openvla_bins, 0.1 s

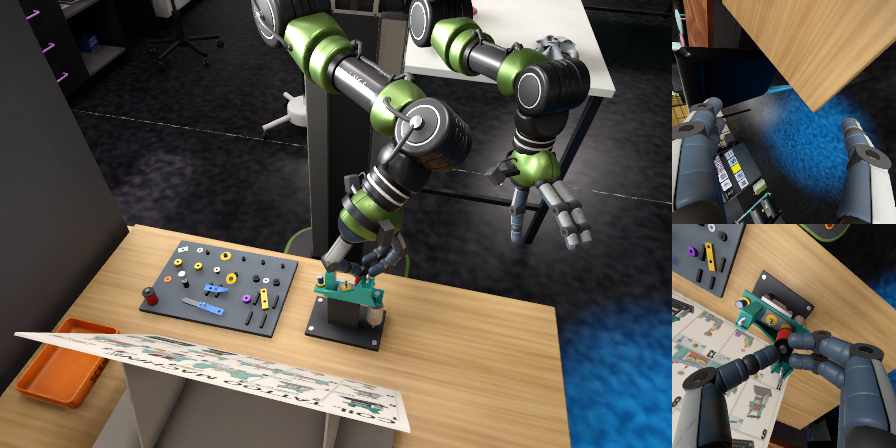R 40 72 662, -6 72 69, 91 -24 34, 8, tips 0 -13 129, 12 13 131, -12 12 130. L 338 21 713, 20 98 6, -21 -1 98, 126, tips 0 75 145, 12 -74 147, -12 -74 147. Base. Camera 1533, 1 -69 -72

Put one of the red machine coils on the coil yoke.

129 129 129 128 128 128 0 128 128 128 128 128 128 128 128 128 128 128 128 128 128 128 255 128 128 128 128 128 128 128 128 128 128 128 128
